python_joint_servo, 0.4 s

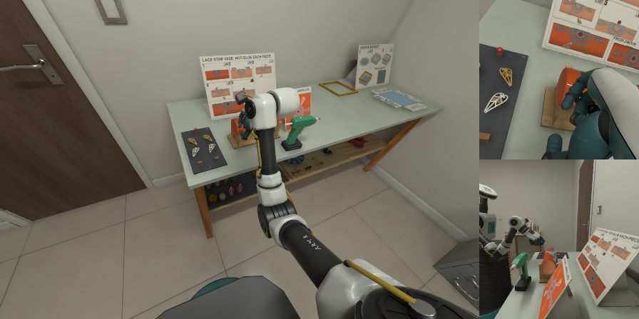R joints 51 7 109 15 -106 24, 609 -220 131, 10 31 -95, 98 -18 4, 20, tips 17 23 106, 17 71 107, 6 44 74, -10 40 66, -22 39 59. Torso joints 196. Base. Camera 163 -33 506, 62 -27 -74, -34 -94 6
arm.servo_j([0.888, 0.119, 1.908, 0.269, -1.857, 0.423])
arm.gripper.move(0.020)
arm.move_thumb(0.017, 0.023, 0.106)
arm.move_index(0.017, 0.071, 0.107)
arm.move_middle(0.006, 0.044, 0.074)
arm.move_ring(-0.010, 0.040, 0.066)
arm.move_little(-0.022, 0.039, 0.059)
torso.move(0.196)
base.move(0.000, 0.000, 0.000)

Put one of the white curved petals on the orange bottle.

arm.servo_j([1.074, -0.060, 1.461, 0.435, -1.825, -0.319])
arm.gripper.move(0.022)
arm.move_thumb(0.017, 0.021, 0.107)
arm.move_index(0.017, 0.073, 0.107)
arm.move_middle(0.006, 0.044, 0.075)
arm.move_ring(-0.010, 0.040, 0.067)
arm.move_little(-0.021, 0.039, 0.060)
